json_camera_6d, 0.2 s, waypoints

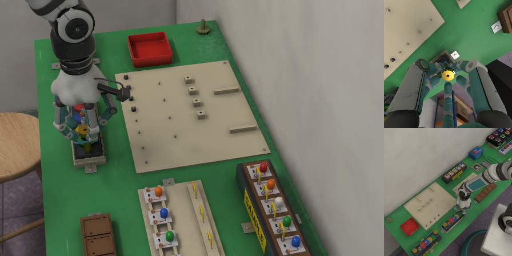R -214 -2 1229, -1 75 66, -98 11 -14, 37, tips 0 -26 146, 25 -8 146, 16 22 147, -16 22 146, -26 -9 147. Base. Camera 904, 1 -75 -66
{"arm": {"position": [-0.214, -0.002, 1.229], "rotation": [0.175, 0.655, -0.735, -0.984, 0.106, -0.141], "gripper": 0.037, "thumb": [0.000, -0.026, 0.146], "index": [0.025, -0.008, 0.146], "middle": [0.016, 0.022, 0.147], "ring": [-0.016, 0.022, 0.146], "little": [-0.026, -0.009, 0.147]}, "base": [0.000, 0.000, 0.000]}

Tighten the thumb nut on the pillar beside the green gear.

{"arm": {"position": [-0.215, 0.002, 1.233], "rotation": [0.175, 0.655, -0.735, -0.985, 0.107, -0.139], "gripper": 0.038, "thumb": [0.000, -0.026, 0.147], "index": [0.026, -0.008, 0.147], "middle": [0.017, 0.022, 0.147], "ring": [-0.015, 0.022, 0.146], "little": [-0.026, -0.009, 0.146]}, "base": [0.000, 0.000, 0.000]}
